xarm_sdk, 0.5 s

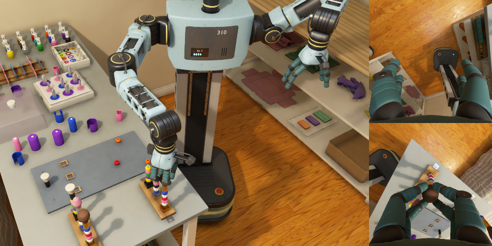R 613 -203 183, -1 0 -100, 90 -44 -1, 7, tips 19 -12 130, 19 11 130, -19 11 129, -19 -12 130. L 386 277 361, 0 0 -100, 0 -100 0, 112, tips 19 66 131, 19 -66 131, -19 -66 131, -19 66 131. Base. Camera 1333 -246 1076, -73 10 -68, 10 99 4
right.set_servo_cartesian([612.7, -202.6, 183.3, -179.6, 0.3, 63.9])
right.set_gripper_position(54)
right.move_thumb(18.9, -11.9, 129.5)
right.move_index(18.6, 11.4, 129.8)
right.move_middle(-18.6, 11.3, 129.3)
right.move_ring(-18.6, -12.0, 129.9)
left.set_servo_cartesian([385.6, 277.3, 361.1, 180.0, 0.1, 0.1])
left.set_gripper_position(850)
left.move_thumb(18.6, 66.1, 131.0)
left.move_index(18.6, -66.1, 131.0)
left.move_middle(-18.6, -66.1, 131.0)
left.move_ring(-18.6, 66.1, 131.0)
base.move(0.0, 0.0, 0.0)

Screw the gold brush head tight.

right.set_servo_cartesian([612.8, -202.7, 183.6, -179.9, 0.2, -5.8])
right.set_gripper_position(0)
right.move_thumb(18.6, -7.6, 128.1)
right.move_index(18.6, 2.5, 126.2)
right.move_middle(-18.6, 3.0, 126.1)
right.move_ring(-18.6, -2.7, 126.1)
left.set_servo_cartesian([385.5, 277.1, 361.1, 180.0, 0.0, 0.1])
base.move(0.0, -0.1, 0.0)
